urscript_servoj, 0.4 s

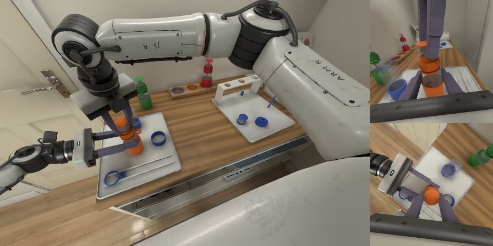R joints 104 4 -92 85 -85 83 51, 465 76 1023, 17 10 -98, 50 -86 0, 42. L joints 52 58 -73 98 -32 41 -91, 467 74 950, 14 -95 -27, -99 -14 0, 56. Torso joints 375. Base. Head -20 49. Camera 144 -27 1341, 62 -23 -75, -34 -94 0
servoj([1.8073, 0.0704, -1.6073, 1.4826, -1.4913, 1.4442, 0.8899]) # right
rq_move(171) # right
servoj([0.9021, 1.0057, -1.2673, 1.7167, -0.5531, 0.7071, -1.5869]) # left
rq_move(143) # left
set_torso([0.375])
set_base([0.000, 0.000, 0.0000])
set_head([-0.3510, 0.8494])

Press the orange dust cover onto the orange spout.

servoj([1.8033, 0.0723, -1.6059, 1.4801, -1.4861, 1.4424, 0.8849]) # right
rq_move(143) # right
servoj([0.9022, 1.0056, -1.2675, 1.7170, -0.5534, 0.7058, -1.5859]) # left
rq_move(111) # left
set_base([0.000, 0.000, 0.0002])
